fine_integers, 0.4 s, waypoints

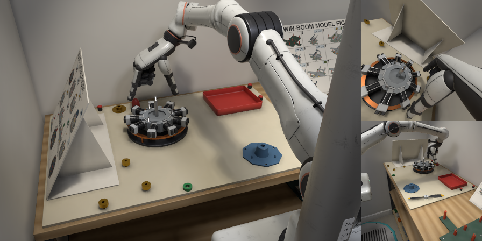R 783 173 112, 2 1 -100, 6 100 1, 97, tips 21 -16 175, 22 145 177, 9 62 106, -14 57 93, -31 56 84. Base. Camera -248 370 628, 82 -24 -52, -29 -96 -2
78306,17264,11180,986,31154,184,9749,2126,-1562,17523,2165,14472,17743,867,6162,10562,-1393,5731,9344,-3074,5599,8441,0,0,0

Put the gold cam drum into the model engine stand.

80273,19218,12533,3685,30399,102,7705,2141,73,17652,2163,13248,17781,867,6158,10544,-1397,5801,9291,-3049,5602,8453,-2,-34,0
